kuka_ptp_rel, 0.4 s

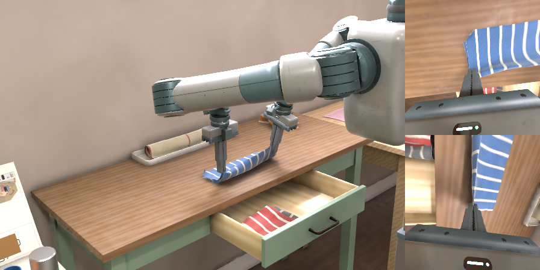R joints 90 26 -122 109 61 -61 5, 588 -118 917, 25 0 -97, 97 -1 25, 3. L joints 78 34 -100 101 76 -75 69, 582 159 922, 0 0 -100, -1 -100 0, 1. Torso joints 842. Base. Camera -589 1182 1622, 73 -59 -34, -64 -77 -4

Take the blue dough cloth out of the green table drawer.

R: PTP_REL {A1 -3.25, A2 0.25, A3 -1.47, A4 5.75, A5 -10.67, A6 -3.80, A7 9.14}
R: GRIP(2.5)
L: PTP_REL {A1 -2.51, A2 1.03, A3 -1.18, A4 4.11, A5 -3.88, A6 0.91, A7 4.05}
L: GRIP(0.9)
